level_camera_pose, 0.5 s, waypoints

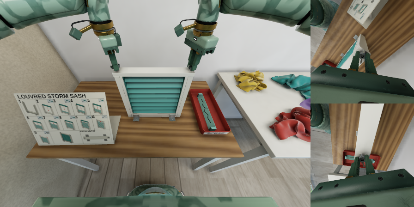R 157 235 405, -1 100 2, -40 -2 92, 17. L -170 234 404, -1 100 0, -45 0 89, 17. Base. Head 0 50. Camera 1321, 0 77 64, 100 0 0
R539559351499600502460498592017 L458559351499600500455500589017 B500500500 E500500

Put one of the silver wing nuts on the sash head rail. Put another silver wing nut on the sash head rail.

R539559351499600502540499592040 L458559351499600500536500593039 E501500
